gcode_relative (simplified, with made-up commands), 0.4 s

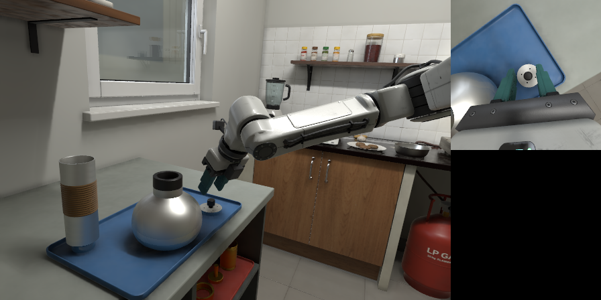R 745 -365 75, 45 -27 -85, -51 -86 0, 40. Camera 511 253 339, 30 -92 -24, -94 -32 6

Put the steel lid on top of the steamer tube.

G91 G1 X-0.1 Y-0.2 Z-35.0 A0.0 B0.0 C-0.5 S23.6
